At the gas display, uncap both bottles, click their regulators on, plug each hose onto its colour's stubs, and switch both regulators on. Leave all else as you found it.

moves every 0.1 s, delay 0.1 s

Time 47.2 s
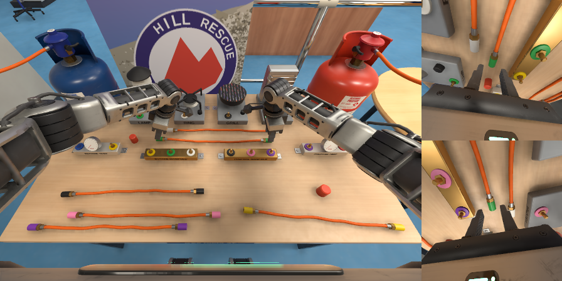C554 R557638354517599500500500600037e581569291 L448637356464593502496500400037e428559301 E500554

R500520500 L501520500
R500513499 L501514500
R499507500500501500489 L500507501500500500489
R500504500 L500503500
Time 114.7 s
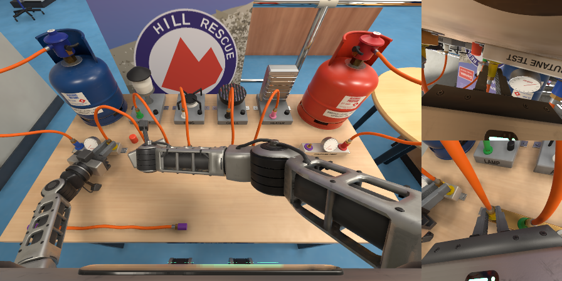C554 R443634338466573559587500550017e529573288 L406633346526522594403500526017e420598232 E500554

L500497500
hold
hold
R501499500500500500514 L500499500500500500514
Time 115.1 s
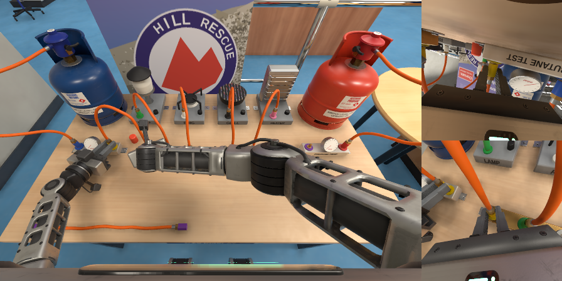C554 R443634338466573559587500550017e529573288 L407633345525523594403500526017e420598231 E500554

L500500499
L500502498500500500500
R501499498 L499502496
R505497490 L497500488
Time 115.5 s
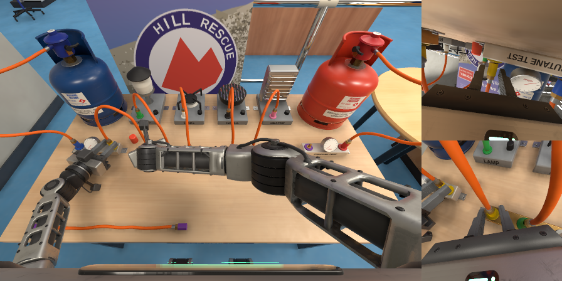C554 R444633338466573559587500550031e529573289 L406633345525523594403500526031e420598231 E500554

R510495480 L494499477
R515492468498501499500e521506504 L491498467499500504500
R516490459495501498500e520504504 L487497462499499508500
R513489453490501496500e512503501 L485497465497499516500
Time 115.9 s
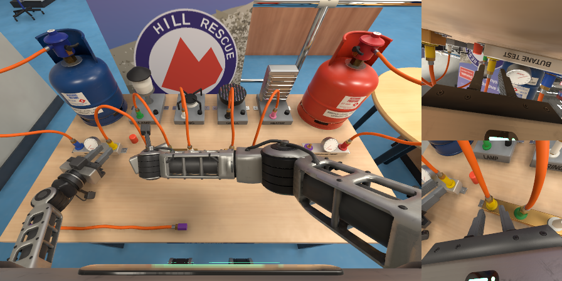C554 R447631330467574558587500549031e536575289 L404633336525524594403498526031e420597223 E500554

R509489449485502494503e501503498 L485497471495499523500
R504488448483502492500e492502496 L485497477494500527500
R502489449482502491500e486501495 L486498480493501528503
R502490454482501491500 L487498483492502526500
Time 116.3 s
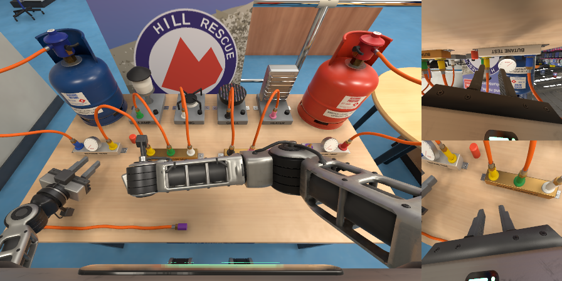C554 R452626309474586544588502547031e538576289 L398631323515536592408471526031e416591209 E500554

R503491460483501491504 L489497484491502524500
R504491465485500491500 L490497483491503524500
R505491468485499491500 L489498481490504524500
R509492471484497490500 L487499477487505524500
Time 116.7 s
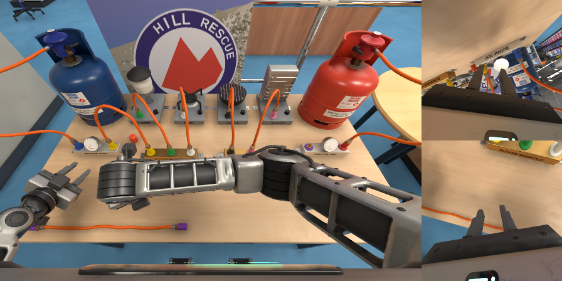C554 R453622292486597522589502545035e532577287 L393630316502550587426443535034e410584201 E500554

R512493474484495490500 L486499474485505525500
R514494479485492490500e495495502 L486499471484506525500
R516496483486490489503e496487510 L486498470483507524503
R516499487488487490500e498481515 L486498471481506523500
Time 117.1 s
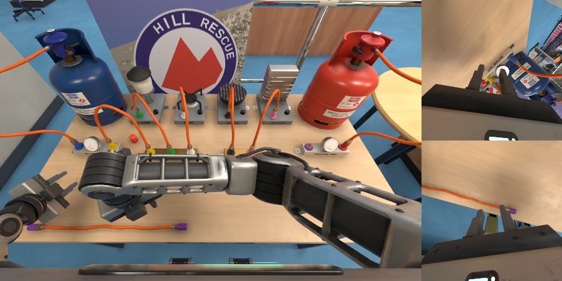C554 R458619280500600499586500552035e529576286 L387629305487565575453429553034e414583195 E500554

R516502489490484492500e499481515 L487498473480505522500
R516505492493479493500e499487510 L487497474480504521500
R515509496495475495500 L486497475478503520500
R515510498496473496500 L485496476477502519500
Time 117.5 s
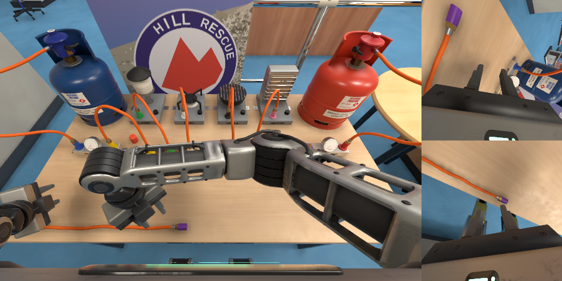C554 R466620275516598487567499574038e528569291 L381628292467578554483439578037e413580192 E500554

R516511499497471496500 L484495476476502518500e485496507
R517510499498471496500 L483496475476501517500e482495509
R517510500498471496500 L482498475475500516500e481497512
R517513501498472494500 L482503476473499513500e480499517
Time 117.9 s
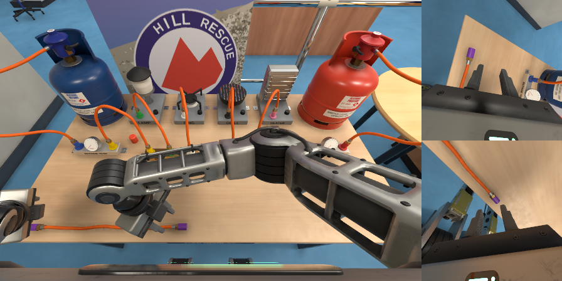C554 R471624275525596491536499593038e528568292 L375626283449581530497463593037e409578194 E500554

R515518501499475494500 L484508478474499509500e481500520
R508520500499484495500 L490514486481500504500e488501516
R503519500500493497500 L496518495490501501500e495503511
R500512499500498498500 L499513499
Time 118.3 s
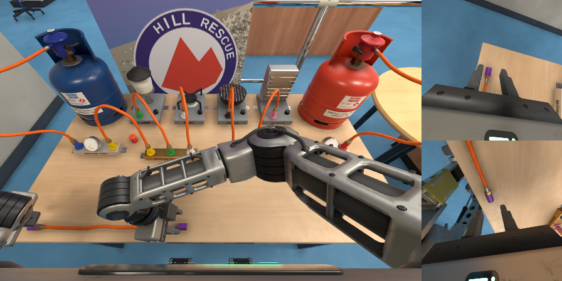C554 R477631275535594499502500600038e528567292 L368629274437578502500497600037e401578201 E500554

L500505500499500499500
hold
hold
R500511500 L501512502
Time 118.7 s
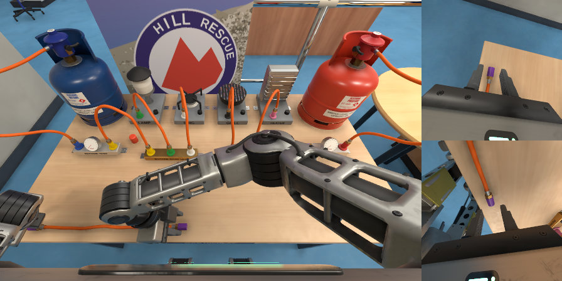C554 R477634275537593500500500600038e526568291 L368632274438578500500501600037e401579203 E500554

R500522499 L501524503
R500525499500499500500 L501526502
R500521499 L500521501
R500514500e501510492 L500514500
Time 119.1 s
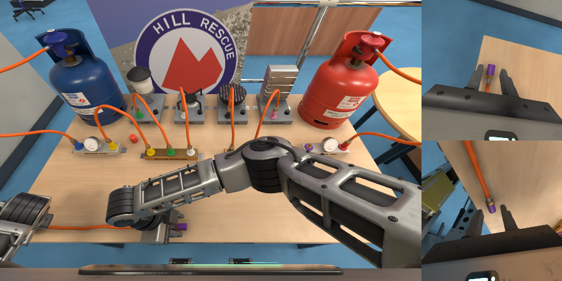C554 R478641275537593500500500600038e526571288 L368640275438578499500501600037e403582204 E500554

R500507500500500501488e503510493 L500507500500500500489
R500503500 L500503500
R500502500500500500464 L500502500500500500463
hold
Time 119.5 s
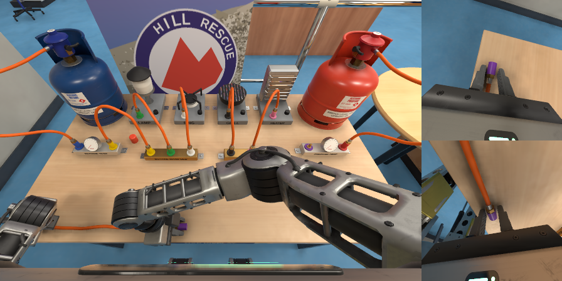C554 R477645275536593500499500600026e526574286 L368644275438578500500501600026e404583205 E500554

R500501500 L500500500
hold
hold
R500491506500503502500 L500491506500500498500
R500481514500506505500 L500480514500499495500e490498509
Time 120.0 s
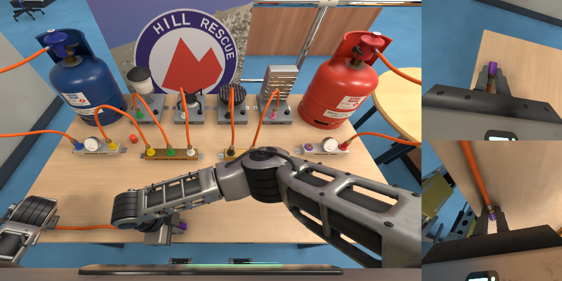C554 R477644276535594500501500600017e527574287 L368643275439579500500501600017e404583206 E500554

R501470522500508507500 L502469522500498493500e487499517
R503464526501510509500 L506464525500497491500e488502523
R510465528502513511500 L520466525501496489500e494506526
R517472528502515512500 L535472523501496488500
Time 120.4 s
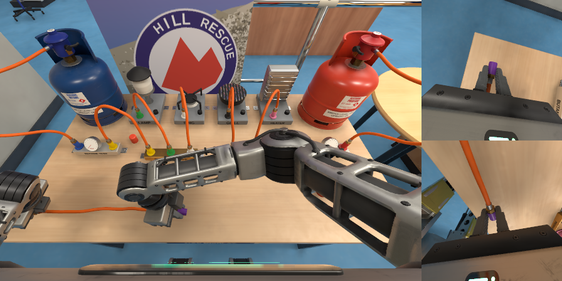C554 R478631284524597497513500599017e534570293 L370631284448585498497500600017e400583212 E500554

R523480526502514512500 L547480518500497489500
R526487522503513511500 L553488513500497489500
R527492519504513510500 L556493510501497489500
R528494517504512510500 L558495510501497489500e504506519
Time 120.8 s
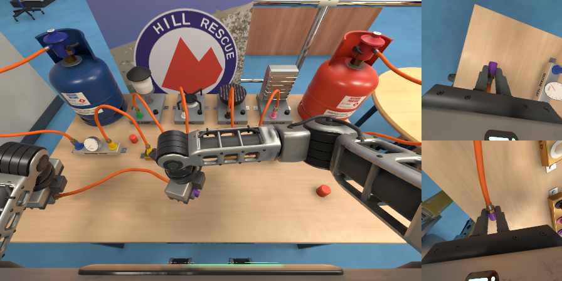C554 R488624295507600498533500594017e554568298 L391623291463593496492500600017e403588222 E500554

R529496517504512510500 L558496510501497489500e479490522
R530496516505512510500 L556496509501497489500e472484526
R531496516505513509500 L556496508501496489500e482489529
R532496516506513509500 L557495509502495488500e495496530
